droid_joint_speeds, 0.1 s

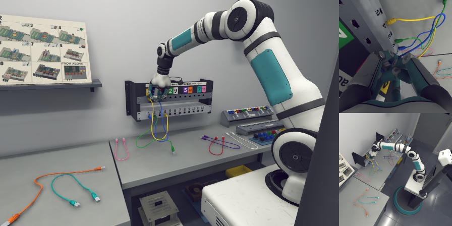R joints -10 27 77 0 58 -94, 724 117 1117, 30 6 -95, -24 97 -2, 5, tips 0 -5 140, -14 5 115, 6 10 139, -8 15 142, 20 7 90. Torso joints 654. Base. Camera -142 447 1308, 87 -40 -27, -41 -91 2

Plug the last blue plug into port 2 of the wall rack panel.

[0.01, 0.01, 0.00, 0.00, -0.01, -0.01, 1.00, 0.000, 0.000, 0.000, 0.000, 0.000, 0.000, 0.000, 0.000, 0.000, 0.000, 0.000, 0.000, 0.000, 0.000, 0.000, 0.000, 0.000, 0.000, 0.00]
